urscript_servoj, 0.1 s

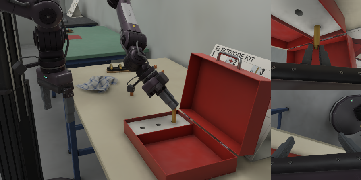R joints 45 79 -71 118 -71 -19 64, 336 -337 992, 0 0 -100, -87 50 0, 110. L joints 62 5 -107 61 -18 -43 116, 620 -56 923, 70 -11 -70, 15 99 0, 15. Torso joints 916. Base. Camera 747 -990 1333, -26 90 -35, 96 27 -1
servoj([0.7912, 1.3815, -1.2383, 2.0634, -1.2360, -0.3237, 1.1219]) # right
rq_move(0) # right
servoj([1.0855, 0.0860, -1.8749, 1.0625, -0.3098, -0.7582, 2.0240]) # left
rq_move(220) # left
set_torso([0.916])
set_base([0.000, 0.000, 0.0000])

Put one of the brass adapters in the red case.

servoj([1.0771, 0.0787, -1.8836, 1.0441, -0.2930, -0.7493, 2.0188]) # left
rq_move(255) # left
set_base([0.000, 0.000, -0.0001])
